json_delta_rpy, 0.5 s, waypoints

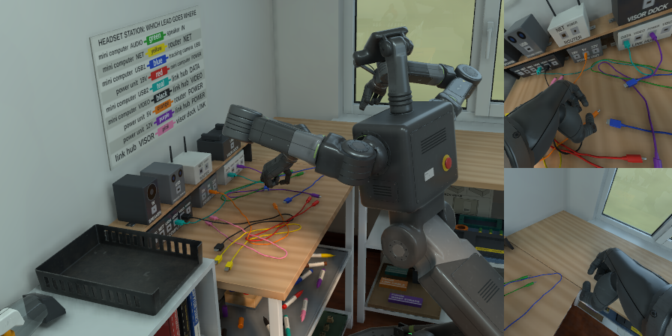R 398 -337 267, 35 21 -91, 52 -86 0, 6, tips 17 32 107, 18 62 108, 7 43 74, -10 40 66, -21 39 60. L 478 47 80, 9 -25 -96, -78 -62 9, 6, tips 18 -32 107, 18 -62 108, 6 -44 74, -10 -40 66, -21 -39 59. Base. Camera -742 1426 907, 64 -66 -38, -73 -68 -6

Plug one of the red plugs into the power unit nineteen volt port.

{"right": {"grip": 0.07, "thumb": {"thumb_x": 0.3, "thumb_y": -0.9, "thumb_z": -0.1}, "index": {"index_x": 0.0, "index_y": -0.2, "index_z": 0.0}, "middle": {"middle_x": 0.0, "middle_y": 0.1, "middle_z": 0.2}, "ring": {"ring_x": 0.0, "ring_y": -0.1, "ring_z": 0.0}, "little": {"little_x": 0.0, "little_y": 0.2, "little_z": -0.2}}, "left": {"position": {"x": -95.4, "y": -49.4, "z": -24.1}, "rotation": {"roll": 6.5, "pitch": -0.6, "yaw": -31.2}, "thumb": {"thumb_x": -0.1, "thumb_y": 0.0, "thumb_z": 0.0}, "index": {"index_x": 0.1, "index_y": 0.2, "index_z": 0.6}, "middle": {"middle_x": 0.0, "middle_y": -0.1, "middle_z": 0.2}, "little": {"little_x": 0.2, "little_y": 0.1, "little_z": 0.1}}}
